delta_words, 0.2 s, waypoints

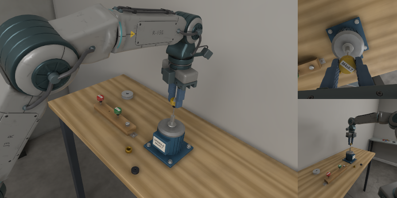R 100 368 552, 1 100 2, 49 1 -87, 28. Base. Camera 1437, 3 55 83, 100 -5 0

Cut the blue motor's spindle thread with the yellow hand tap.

R left 1 near 1 cw 17 open 15 B500500500
